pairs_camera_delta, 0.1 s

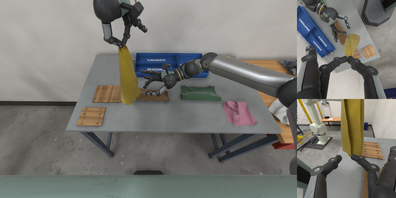R -5 -47 614, -90 41 13, -27 -78 56, 22, tips 0 -21 145, 23 103 129, 0 19 147, -23 101 131. L -83 -186 408, 8 43 90, -62 72 -29, 0, tips 0 10 144, 23 -85 142, 0 -4 143, -23 -89 140. Base. Head 0 54. Camera 671, 0 -58 -81

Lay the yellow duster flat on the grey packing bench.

R: position x=-2 y=+0 z=+1 grip=-1 thumb thumb_x=+0 thumb_y=+0 thumb_z=+0 middle middle_x=+0 middle_y=+0 middle_z=+0 ring ring_x=+0 ring_y=+2 ring_z=-1 | L: position x=+0 y=+0 z=+0 thumb thumb_x=+0 thumb_y=-11 thumb_z=-5 index index_x=+0 index_y=-3 index_z=-2 middle middle_x=+0 middle_y=+14 middle_z=-7 ring ring_x=+0 ring_y=-1 ring_z=+0 | base forward=+0 left=+0 turn_left=+0.0 | head pan=-0.1 tilt=+0.0
